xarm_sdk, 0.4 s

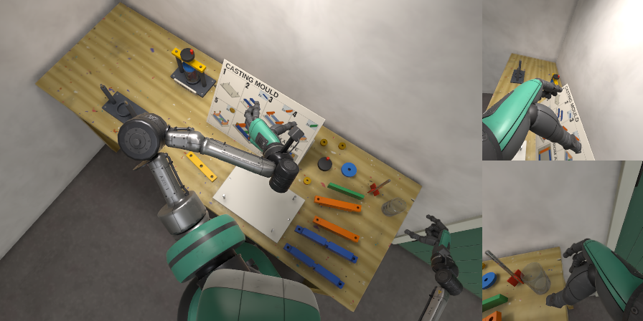R 665 -103 121, 2 72 -69, 100 -3 0, 56, tips 15 -2 125, 15 95 126, 6 44 75, -10 40 66, -21 39 60. L 367 398 454, 75 39 -54, 46 -89 -1, 96, tips 15 12 123, 21 -106 124, 4 -106 125, -13 -107 122, -28 -104 102. Base. Camera 60 102 1282, 18 27 -95, 83 -55 0
right.set_servo_cartesian([665.3, -102.7, 121.2, -179.9, -46.1, 88.1])
right.set_gripper_position(496)
right.move_thumb(15.1, -1.7, 124.7)
right.move_index(15.3, 95.2, 125.6)
right.move_middle(6.1, 43.5, 74.5)
right.move_ring(-9.7, 39.9, 65.6)
right.move_little(-21.5, 39.1, 59.5)
left.set_servo_cartesian([367.5, 398.3, 453.9, -179.4, -57.5, 26.7])
left.set_gripper_position(850)
left.move_thumb(15.0, 11.9, 123.1)
left.move_index(21.1, -105.6, 124.2)
left.move_middle(4.0, -106.2, 125.3)
left.move_ring(-12.6, -106.9, 121.5)
left.move_little(-28.1, -104.4, 102.2)
base.move(0.0, 0.0, 0.0)

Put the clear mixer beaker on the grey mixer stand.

right.set_servo_cartesian([668.3, -102.2, 115.8, -179.5, -45.8, 87.4])
right.set_gripper_position(495)
right.move_thumb(15.2, -1.9, 124.6)
right.move_index(15.3, 95.4, 125.6)
right.move_middle(6.1, 43.5, 74.6)
right.move_ring(-9.7, 39.9, 65.7)
right.move_little(-21.3, 39.1, 59.6)
left.set_servo_cartesian([366.9, 398.1, 454.1, -179.5, -57.5, 26.7])
